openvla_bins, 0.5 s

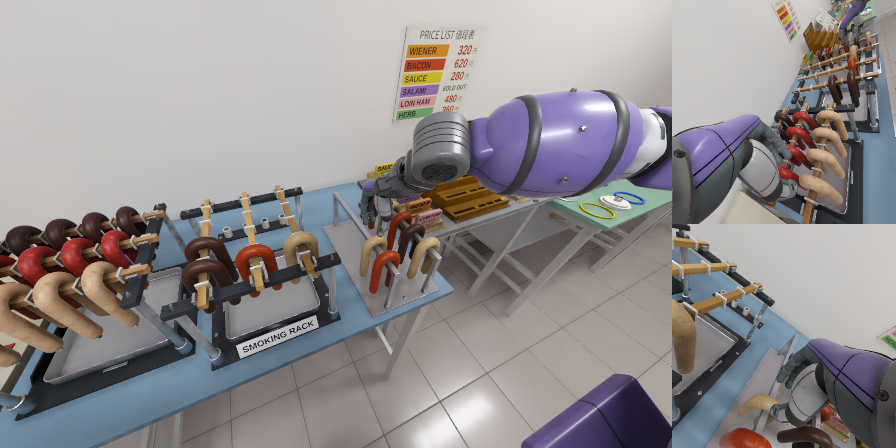R 84 1 483, 2 78 62, -39 -56 73, 30, tips 15 24 124, 24 70 126, 6 69 125, -10 40 66. L -529 50 243, 0 77 64, -39 59 -70, 30, tips 15 -24 125, 24 -69 125, 6 -69 125, -10 -40 66. Base. Camera 1313, 0 -76 -64

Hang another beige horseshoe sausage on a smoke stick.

133 133 133 127 129 128 81 128 128 128 128 128 128 128 128 128 128 128 128 128 128 128 128 128 128 80 128 128 128 128 128 128 128 128 128 128 128 128 128 128 128
